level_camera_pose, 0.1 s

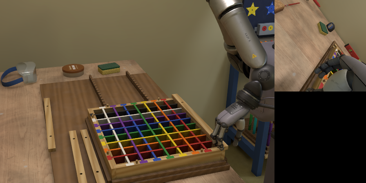R 244 527 854, 0 100 0, -95 0 -31, 32, tips 13 17 105, 20 61 106, 5 62 106, -8 34 55. Base. Camera 636, 0 40 92, 100 0 0
R561632463500600500405500469032t500500500i500500500m500500500r500500500 B500500500

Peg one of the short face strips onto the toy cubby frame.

R546632466500600500405500470032t500499500
